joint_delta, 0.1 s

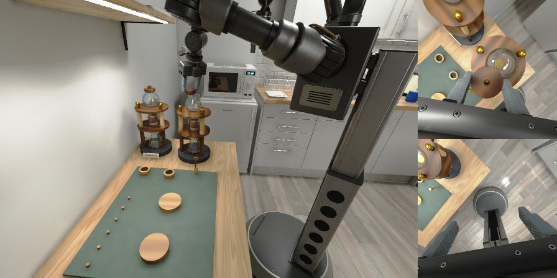R joints 158 3 -124 111 -35 54 -156, 385 -38 1327, 0 0 -100, 0 -100 0, 110. L joints 116 41 -108 110 -71 6 -41, 560 259 1160, 28 -11 -96, -35 -94 0, 54. Torso joints 837. Base. Camera -37 895 1361, 53 -71 -47, -79 -61 3

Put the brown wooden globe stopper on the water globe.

R499499501501500499502500 L489429498463503489586495 T501 B500500500
